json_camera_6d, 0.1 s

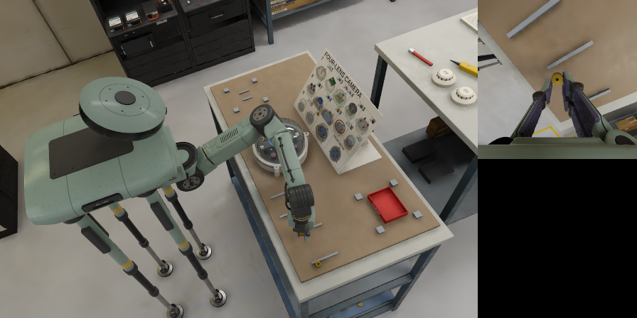R 218 257 1334, 15 59 79, 97 6 -23, 18. Base. Camera 1312, -14 -59 -80
{"arm": {"position": [0.218, 0.257, 1.334], "rotation": [0.182, -0.806, 0.564, 0.972, 0.062, -0.225], "gripper": 0.018}, "base": [0.000, 0.000, 0.000]}

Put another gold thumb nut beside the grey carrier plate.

{"arm": {"position": [0.203, 0.209, 1.355], "rotation": [0.191, -0.805, 0.561, 0.972, 0.074, -0.225], "gripper": 0.010}, "base": [0.000, 0.000, 0.000]}
